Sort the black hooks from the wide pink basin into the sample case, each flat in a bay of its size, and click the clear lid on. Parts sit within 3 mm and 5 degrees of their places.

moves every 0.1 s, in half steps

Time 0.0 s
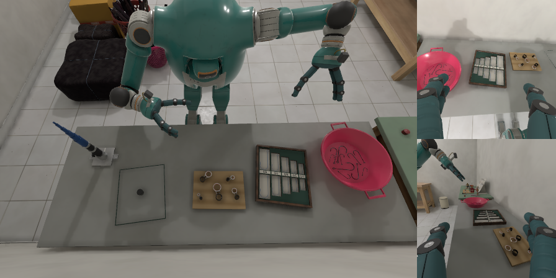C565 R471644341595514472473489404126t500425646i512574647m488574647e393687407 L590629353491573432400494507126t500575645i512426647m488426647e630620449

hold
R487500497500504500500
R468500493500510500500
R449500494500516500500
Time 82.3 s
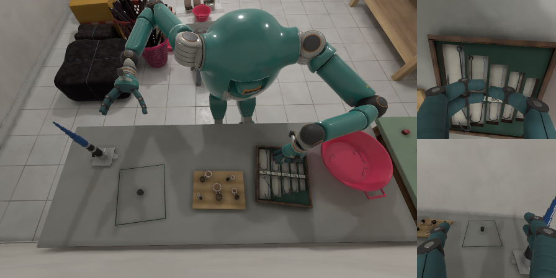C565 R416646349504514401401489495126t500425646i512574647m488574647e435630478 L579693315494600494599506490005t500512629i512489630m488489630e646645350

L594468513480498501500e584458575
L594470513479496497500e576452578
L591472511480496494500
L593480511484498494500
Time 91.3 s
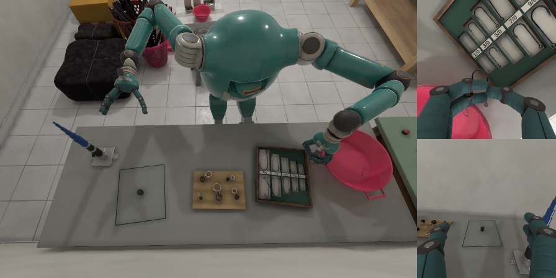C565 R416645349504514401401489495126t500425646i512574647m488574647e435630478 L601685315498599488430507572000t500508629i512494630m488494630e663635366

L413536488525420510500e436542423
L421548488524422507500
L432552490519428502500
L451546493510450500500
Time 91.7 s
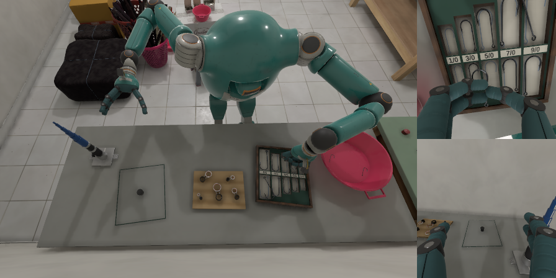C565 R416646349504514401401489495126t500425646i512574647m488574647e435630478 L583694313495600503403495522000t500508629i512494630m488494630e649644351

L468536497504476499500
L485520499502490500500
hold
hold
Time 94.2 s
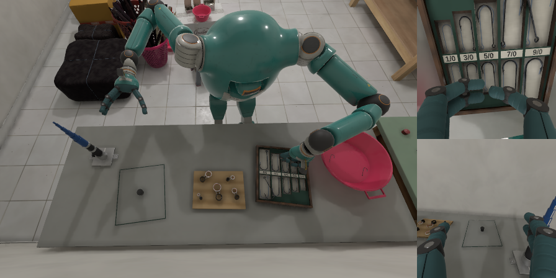C565 R416646349504514401401489495126t500425646i512574647m488574647e435630478 L584695314496600503403495523006t500512630i512489631m488489630e649645352

L588448516489570498500
L601460517488576495500e569446574
L608478519490578494500
L612494520496578493500
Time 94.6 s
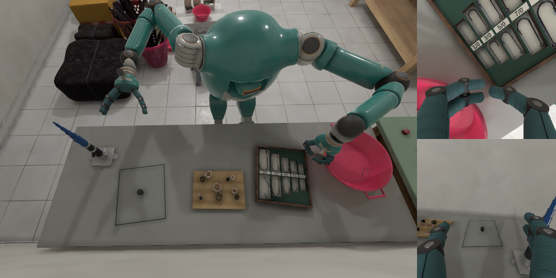C565 R416646349504514401401489495126t500425646i512574647m488574647e435630478 L609686318499600495435503576006t500512630i512489631m488489630e664634368

L611508519501578494500
L609520515503578495500
L600536515503576495500
L586550514503568497500
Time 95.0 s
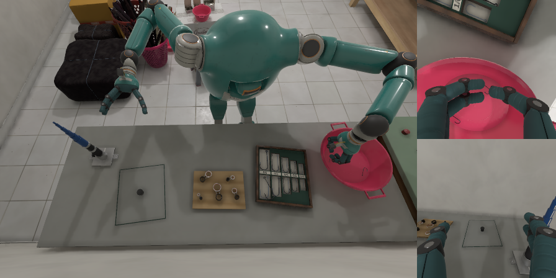C565 R416645349504514401401489495126t500425646i512574647m488574647e435630478 L632691321500600497487503599006t500512630i512489631m488489630e672627384

L562546510501546498500
L538534505500524500500
L517518502500510500500
hold
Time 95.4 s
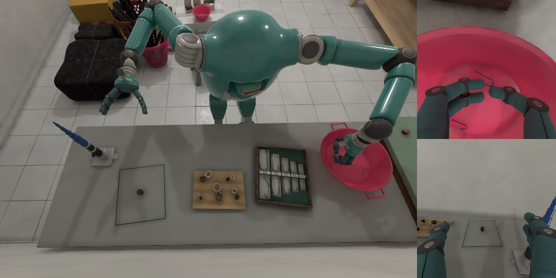C565 R416645349504514401401489495126t500425646i512574647m488574647e435630478 L639698323500600498504502600006t500512630i512489631m488489630e673626389

L500500500
hold
L500502500
L494510499500496500500
L487520499500494500500
L485530499500492500500
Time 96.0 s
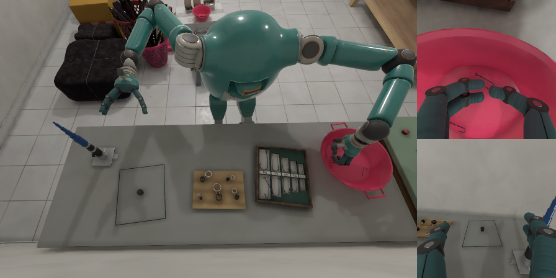C565 R416646349504514401401489495126t500425646i512574647m488574647e435630478 L638700322500600498501502600006t500512630i512489631m488489630e673628388

L487534499500490500500
L492526500
L500516498
L507508494
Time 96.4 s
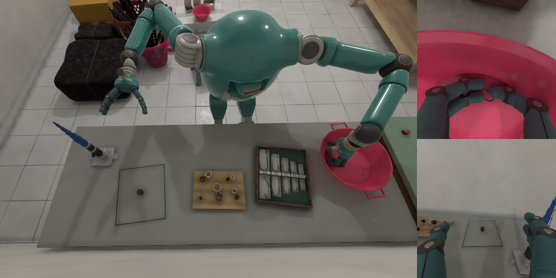C565 R416645349504514401401489495126t500425646i512574647m488574647e435630478 L636705322500600498497502600006t500512629i512489631m488489630e673631387

L515504492
L518504490i500499500
L520504489
L520504489
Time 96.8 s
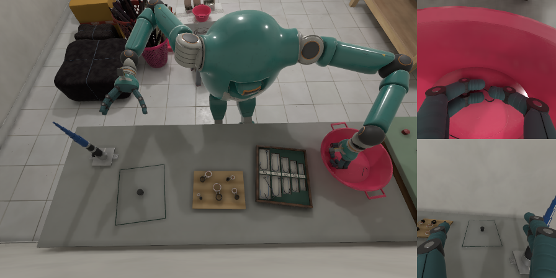C565 R416646349504514401401489495126t500425646i512574647m488574647e435630478 L639706320500600498497502600005t500512629i512490630m488489630e673631386

L520504489
L520502489
L518502490
L511492493500506500500
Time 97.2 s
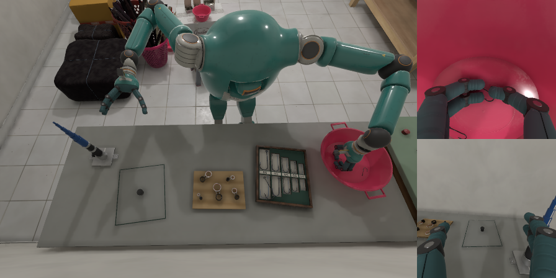C565 R416646349504514401401489495126t500425646i512574647m488574647e435630478 L643706318500600498497502600005t500512629i512489630m488489630e673631386

L502482500500516498500
L498482500500534498500e500484500
L498488499500552500500
L500490498500562500500
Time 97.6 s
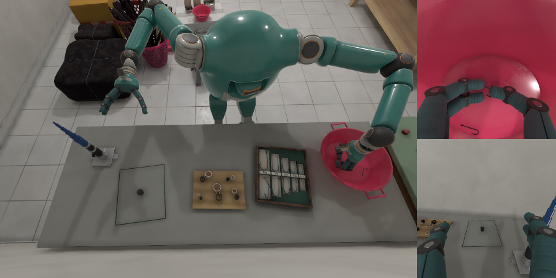C565 R416646349504514401401489495126t500425646i512574647m488574647e435630478 L643702318500600498521502598006t500512630i512489630m488489630e673629386

L500492498500562500500
L500494498500562500500
L500494498502562500500
L500494498502564500500
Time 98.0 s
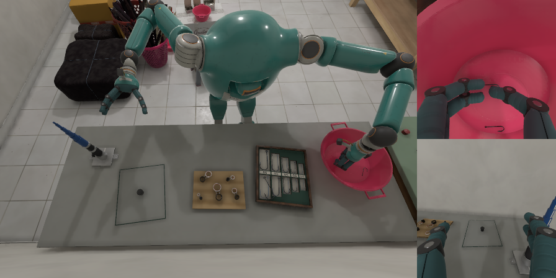C565 R416645349504514401401489495126t500425646i512574647m488574647e435630478 L643701317500600498564501577006t500512630i512489630m488489630e672629386

L499494496500564500500
L500494498500562500500
L500494498500562500500
L500494498500562500500
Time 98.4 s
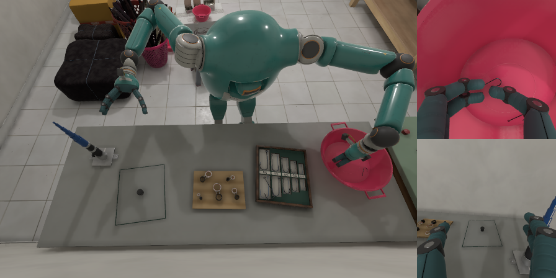C565 R416645349504514401401489495126t500425646i512574647m488574647e435630478 L643699317499600499592501539006t500512630i512489630m488489630e672629386

L499496496500562500500
L499496496500564500500e500494498
L497496497500564502500
L499494494500562502500
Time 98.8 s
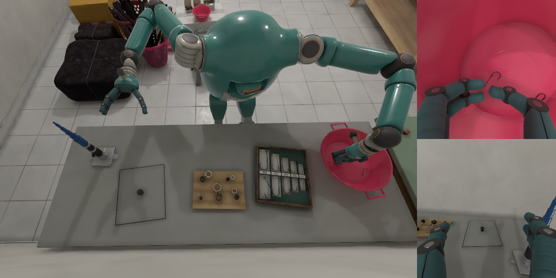C565 R416646349504514401401489495126t500425646i512574647m488574647e435630478 L643698316498600500600502492006t500512630i512489630m488489630e672629385

L499496494500558500500
L497498495498548500500
L497498497498534500500
L500498498500518500500
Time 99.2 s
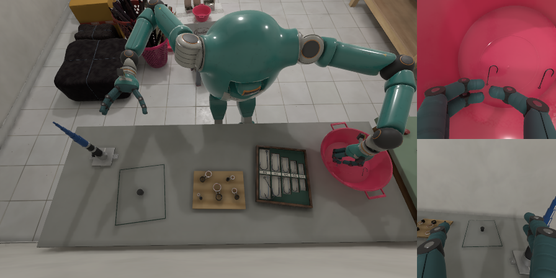C565 R416645349504514401401489495126t500425646i512574647m488574647e435630478 L642698315498600500590502457006t500512630i512489630m488489630e672630384

hold
hold
hold
L504512507500502500500
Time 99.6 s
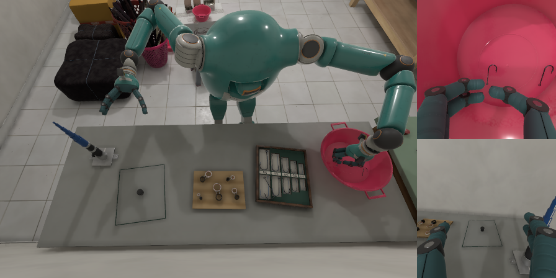C565 R416646349504514401401489495126t500425646i512574647m488574647e435630478 L642698315498600500589502454006t500512630i512489630m488489630e672630383

L507526513500504500500
L507534513500506500500
L504534509500506500500
L501528506
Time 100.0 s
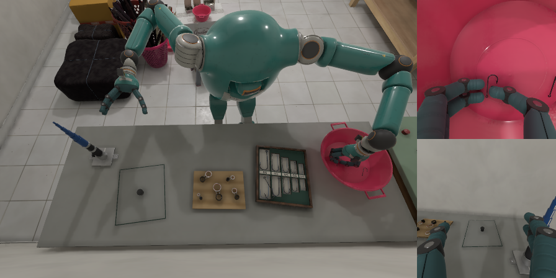C565 R416645349504514401401489495126t500425646i512574647m488574647e435630478 L644705317498600500587502451006t500512630i512489630m488489630e672631385

L500518502
L500510500
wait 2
Lt500496501i500504501m500504501
hold
